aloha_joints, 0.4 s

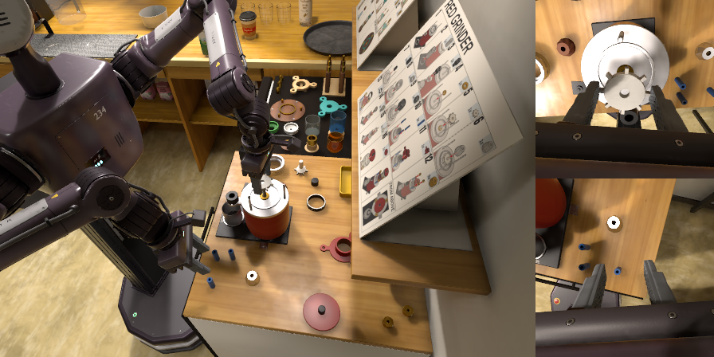R joints 120 48 -108 124 -68 5 -46, 464 -122 199, 30 19 -93, 54 -84 0, 43. L joints 128 25 -123 99 -71 32 -16, 494 127 204, -1 0 -100, 9 -100 -1, 58. Torso joints 774. Base. Camera 777 -353 856, -32 57 -76, 91 41 -7
[2.242, 0.444, -2.144, 1.728, -1.235, 0.551, -0.283, 0.53, 2.097, 0.844, -1.877, 2.156, -1.184, 0.088, -0.800, 0.39, 0.774, 0.000, 0.000, 0.000]

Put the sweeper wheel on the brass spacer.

[2.229, 0.444, -2.146, 1.729, -1.227, 0.539, -0.279, 0.43, 2.097, 0.844, -1.877, 2.156, -1.184, 0.088, -0.800, 0.39, 0.774, 0.000, 0.000, 0.000]
